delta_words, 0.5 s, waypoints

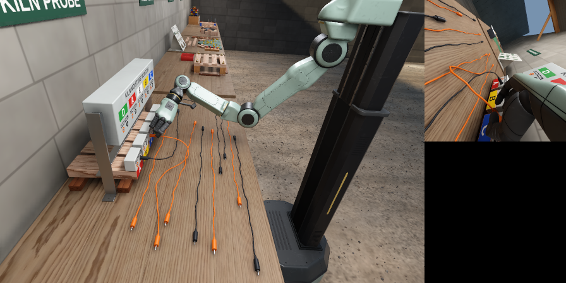R -210 539 885, -48 86 -17, 0 -19 -98, 10, tips 22 36 129, 23 77 131, 8 53 89, -13 48 80. Base. Camera 622, 3 53 85, 100 -6 0

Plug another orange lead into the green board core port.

R right 7 up 11 away 25 tipnear 9 cw 14 tipright 1 close 7t500504500i501493500m500500500r500500500
